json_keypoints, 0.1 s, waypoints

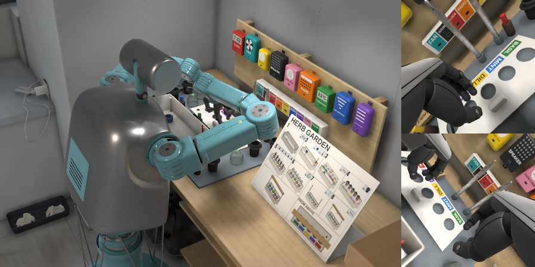R 465 15 164, 4 -2 -100, 97 26 3, 15, tips 15 26 124, 15 68 126, 7 44 73. L 522 182 102, 0 0 -100, -99 11 0, 19, tips 15 -30 124, 24 -64 125, 7 -64 125. Base. Camera -426 -1315 1193, 42 71 -57, 86 -50 1
{"right": {"points": [460.5, 17.2, 284.3, 448.5, 10.3, 163.8, 482.1, 19.2, 165.0], "thumb": [15.2, 26.1, 124.2], "index": [15.4, 68.1, 125.6], "middle": [6.7, 43.9, 72.8]}, "left": {"points": [522.7, 182.3, 222.0, 502.9, 184.6, 102.1, 542.1, 180.1, 102.0], "thumb": [15.3, -29.6, 124.0], "index": [23.8, -64.0, 125.1], "middle": [6.5, -64.0, 125.2]}, "base": [0.0, 0.0, 0.000]}

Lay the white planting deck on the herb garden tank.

{"right": {"points": [509.8, -23.5, 248.0, 501.2, -30.8, 127.3, 534.2, -22.0, 129.3], "thumb": [15.4, 26.2, 124.3], "index": [15.2, 67.1, 125.6], "middle": [6.6, 44.2, 73.1]}, "left": {"points": [522.9, 162.8, 188.4, 502.1, 163.0, 68.4, 543.5, 162.7, 68.4], "thumb": [15.2, -28.9, 124.0], "index": [23.8, -64.1, 125.2], "middle": [6.5, -64.8, 126.0]}, "base": [0.2, -0.3, 0.000]}
